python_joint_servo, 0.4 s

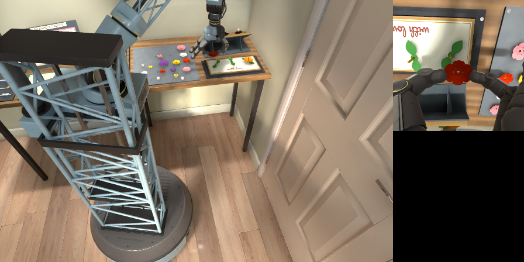R joints 47 51 24 95 -29 41 -113, 680 -355 884, 0 0 -100, -26 97 0, 41, tips 0 -34 158, 30 122 159, 0 30 160, -30 123 159. Torso joints 562. Camera -615 -398 1691, 65 7 -75, 11 -99 0
arm.servo_j([0.814, 0.890, 0.422, 1.652, -0.510, 0.707, -1.971])
arm.gripper.move(0.041)
arm.move_thumb(0.000, -0.034, 0.158)
arm.move_index(0.030, 0.122, 0.159)
arm.move_middle(0.000, 0.030, 0.160)
arm.move_ring(-0.030, 0.123, 0.159)
torso.move(0.562)

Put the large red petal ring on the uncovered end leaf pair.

arm.servo_j([0.817, 0.893, 0.420, 1.650, -0.512, 0.705, -1.974])
arm.move_thumb(0.000, -0.033, 0.158)
arm.move_index(0.030, 0.122, 0.160)
arm.move_middle(0.000, 0.031, 0.160)
